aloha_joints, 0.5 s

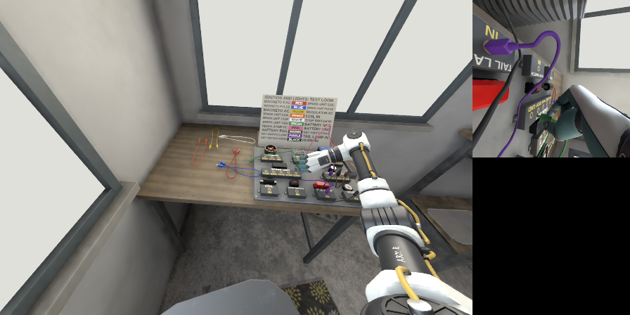R joints 38 49 62 100 -98 -137, 520 -432 79, 66 31 -68, -38 92 5, 0, tips 16 36 124, 16 58 125, 7 45 63, -11 43 56, -22 42 51. Torso joints 306. Base. Camera 97 -12 594, 72 -20 -67, -25 -97 2
[0.663, 0.855, 1.079, 1.745, -1.715, -2.384, 0.00, 0.016, 0.036, 0.124, 0.016, 0.058, 0.125, 0.007, 0.045, 0.063, -0.011, 0.043, 0.056, -0.022, 0.042, 0.051, 0.306, 0.000, 0.000, 0.000]

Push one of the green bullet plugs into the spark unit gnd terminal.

[0.687, 0.842, 1.053, 1.724, -1.726, -2.392, 0.00, 0.018, 0.053, 0.118, 0.019, 0.040, 0.118, 0.007, 0.045, 0.063, -0.011, 0.043, 0.055, -0.022, 0.042, 0.051, 0.306, 0.000, 0.000, 0.000]
